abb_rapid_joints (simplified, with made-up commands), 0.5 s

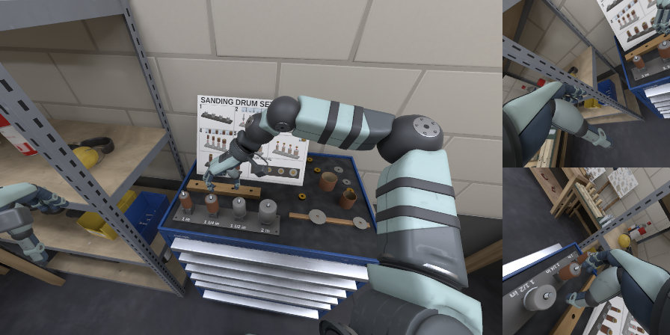R joints 120 44 75 103 51 -26 -85, 485 -100 145, -1 1 -100, 35 93 1, 55, tips 13 5 105, 20 73 105, 5 73 106, -8 34 53. L joints 169 45 60 126 73 -23 -13, 398 200 272, 1 -1 -100, -100 0 -1, 81, tips 13 10 103, 18 -89 104, 3 -89 105, -11 -90 102. Torso joints 770. Base. Camera 130 -31 548, 67 -29 -68, -39 -92 0
T_ROB_R: MoveAbsJ [120.4,44.0,75.3,103.5,50.8,-25.9,-85.3], v10, fine, tool0;
T_ROB_R: g_MoveTo 55.2;
T_ROB_R: Set_thumb [12.6,4.9,104.6];
T_ROB_R: Set_index [19.9,72.7,105.3];
T_ROB_R: Set_middle [4.8,72.6,105.6];
T_ROB_R: Set_ring [-8.4,33.6,53.4];
T_ROB_L: MoveAbsJ [168.7,44.7,59.9,126.2,73.3,-22.9,-12.5], v10, fine, tool0;
T_ROB_L: g_MoveTo 80.6;
T_ROB_L: Set_thumb [12.6,10.3,103.3];
T_ROB_L: Set_index [17.7,-89.0,104.3];
T_ROB_L: Set_middle [3.4,-89.5,105.3];
T_ROB_L: Set_ring [-10.6,-90.1,102.1];
Set_torso [769.5];
Set_base [0.0,0.0,0.0];

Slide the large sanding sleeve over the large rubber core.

T_ROB_R: MoveAbsJ [128.4,61.2,69.3,106.9,59.1,-35.5,-101.7], v300, fine, tool0;
T_ROB_R: g_MoveTo 54.9;
T_ROB_R: Set_thumb [13.0,6.1,104.7];
T_ROB_R: Set_index [19.9,73.2,105.4];
T_ROB_R: Set_middle [5.6,73.1,105.3];
T_ROB_R: Set_ring [-8.4,34.3,54.8];
T_ROB_L: MoveAbsJ [168.6,44.7,59.9,126.2,73.2,-22.8,-12.5], v10, fine, tool0;
Set_base [0.0,-0.1,0.0];
